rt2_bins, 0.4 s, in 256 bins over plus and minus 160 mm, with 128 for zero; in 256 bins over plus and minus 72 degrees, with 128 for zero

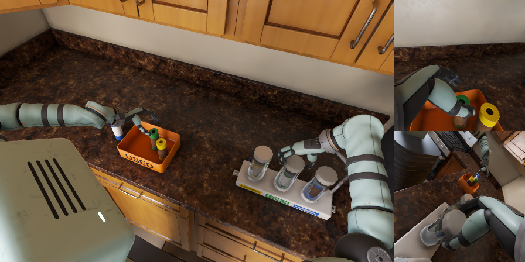R 549 -307 175, -1 0 -100, -17 99 0, 63, tips 13 1 105, 18 77 105, 3 77 105. L 498 186 140, 14 -70 -70, -98 -20 1, 56, tips 12 -4 104, 17 -73 105, 3 -74 105. Base. Camera 78 -210 777, 57 29 -77, 46 -89 1

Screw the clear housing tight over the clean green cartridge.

0 128 128 128 128 128 115 131 128 132 128 128 123 128 128 123 128 128 128 128 128 128 128 78 128 128 128 128 128 128 128 128 128 128 128 128
